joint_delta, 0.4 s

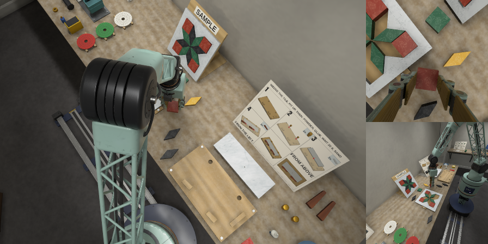R joints 49 30 118 -2 31 -1, 454 -497 86, -1 -2 -100, -73 -69 2, 53. Torso joints 55. Base. Camera 23 -239 1272, 27 -19 -94, -61 -79 -1

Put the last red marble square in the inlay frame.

R412500502524503808491 B500500500
